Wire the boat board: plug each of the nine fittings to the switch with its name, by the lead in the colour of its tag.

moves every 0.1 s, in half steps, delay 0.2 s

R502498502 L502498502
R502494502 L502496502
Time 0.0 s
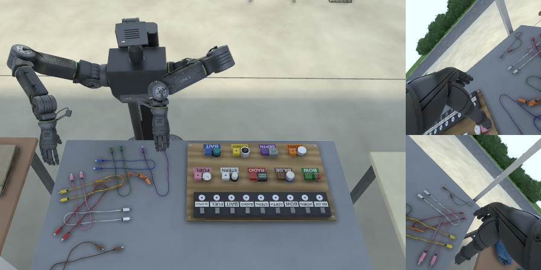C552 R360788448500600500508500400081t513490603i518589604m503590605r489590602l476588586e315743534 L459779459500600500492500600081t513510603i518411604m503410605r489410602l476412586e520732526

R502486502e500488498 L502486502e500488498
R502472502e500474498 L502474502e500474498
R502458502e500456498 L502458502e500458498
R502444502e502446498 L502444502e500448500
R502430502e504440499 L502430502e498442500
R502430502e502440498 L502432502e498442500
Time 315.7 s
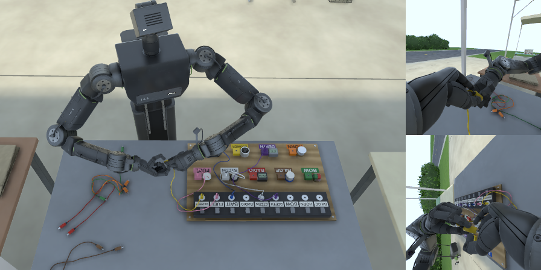C552 R467797444586483548544571445013t514521591i514558592m506537562r491534554l482533547e355795475 L469794442429565526553525581001t512469605i513449606m506463553r492465548l482466544e562778505

R394528461466484528500l501500501 L604480540493508496500
R378532456449478540500l501500501 L622494562487514495500
R371534454437474548500l500500501 L631506579481522492500e548470604
R365536453432470551500l500500501 L631518589476528489500
R363536451430470553500 L630526593475532484500
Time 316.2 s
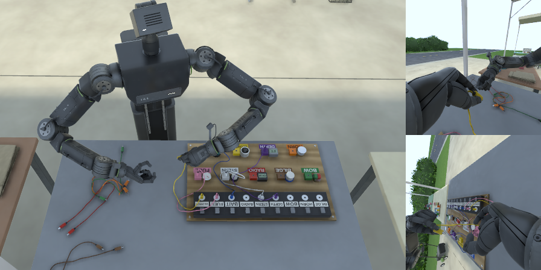C552 R451802437584500554540567438013t514521591i514558592m506537562r492534555l482533549e346787477 L484790447431567525555527579001t512469605i513449606m506463553r492465548l482466544e569775515

R359540450428470552500 L627534596473534482500
R357542452428470550500 L623540597472538480500
R355544453430470549500 L620548599470540475500
R355546453431470545500 L616556598469542473500
R355548453436470542500 L612564597468544469500
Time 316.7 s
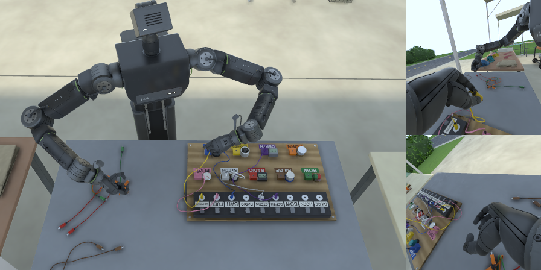C552 R424812427565553555534545417013t514521591i514558592m506537562r492534555l482533550e336770478 L510796464443578525572533561001t512469605i513449606m506463553r492465548l482466544e576767536

R356550454439470538500 L609574596469544465500
R362550457446470536500 L603586593467544462500
R370550458451472531500 L596596590467544460500
R377550462457474528500 L581606580469542461500
R381550463462476525500 L564610567471536463500
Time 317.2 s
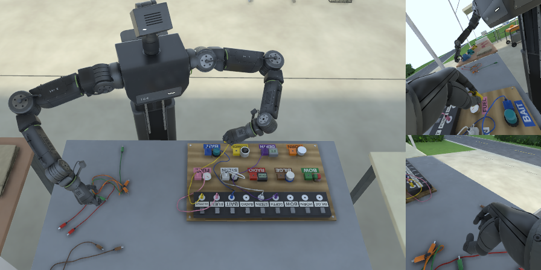C552 R395822417537586535544517412013t514521591i514558592m506537562r492534555l482533550e331752479 L532809482467593519591526532001t512469605i513449606m506463553r492465548l482466544e578756550

R377554462464476523500 L541600547477528473500
R373560461468474524500e500570518 L524580530486518481500
R375566462473474523500e508598522 L509556516
R385570466477476520500e518608514 L502534509
R411566475485482515500e523600505
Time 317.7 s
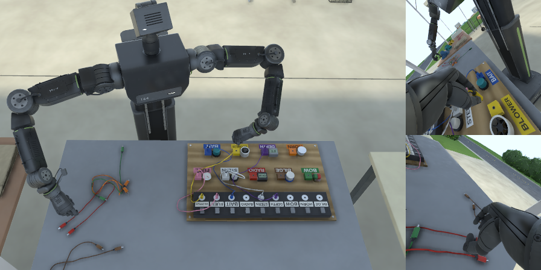C552 R371833408518597515557502418013t514521591i514558592m506537562r492534555l482533550e331752479 L545829494491599506599509508001t512469605i513449606m506463553r492465548l482466544e577752554

R440558485492488511500
R469542493
R486526499
R496512501
hold
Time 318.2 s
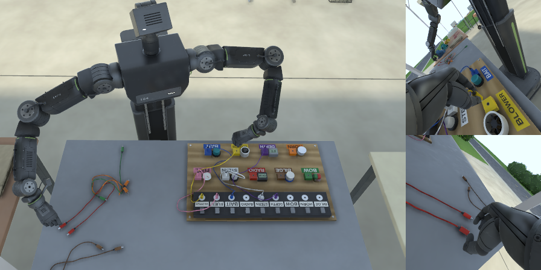C552 R353845402508599506566500425013t514521591i514558592m506537562r492534555l482533550e334769481 L545833495493600505600506506001t512469605i513449606m506463553r492465548l482466544e577754554

hold
hold
L504510501503500507500
L506520499505502513500
L507528497507502516500
L505532497505500513500
